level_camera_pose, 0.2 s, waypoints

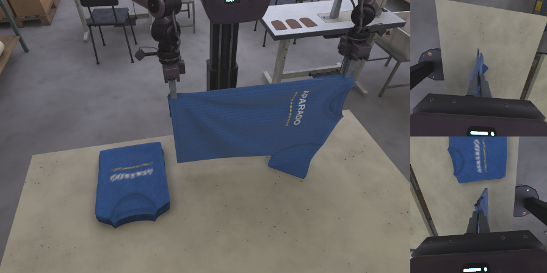R -110 588 742, 2 99 -14, -17 14 97, 4. L 503 587 855, 3 99 -14, 17 -14 -97, 5. Base. Camera 1000, -1 73 68, 100 1 0
R472647435502599486483514597004 L626647464503599486517486403005 B500500500

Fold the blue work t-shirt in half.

R472645436502599486483514597003 L626644464503599486517486403004
